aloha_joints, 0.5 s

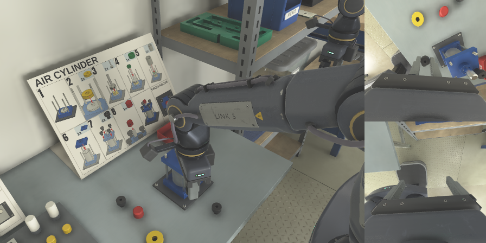R joints -33 -5 -20 110 -21 80 18, 329 -235 207, 0 0 -100, 0 -100 0, 110. L joints -21 15 -24 105 -16 61 62, 415 261 119, 0 0 -100, 84 -55 0, 23. Torso joints 424. Base. Camera 141 588 650, 53 -58 -62, -74 -67 -1
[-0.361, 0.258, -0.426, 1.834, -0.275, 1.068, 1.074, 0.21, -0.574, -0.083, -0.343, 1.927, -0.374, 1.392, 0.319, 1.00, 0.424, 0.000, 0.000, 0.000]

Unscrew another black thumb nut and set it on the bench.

[-0.156, 0.271, -0.328, 2.024, -0.355, 0.831, 0.133, 0.00, -0.574, -0.082, -0.344, 1.926, -0.374, 1.391, 0.319, 1.00, 0.424, 0.000, 0.000, 0.000]
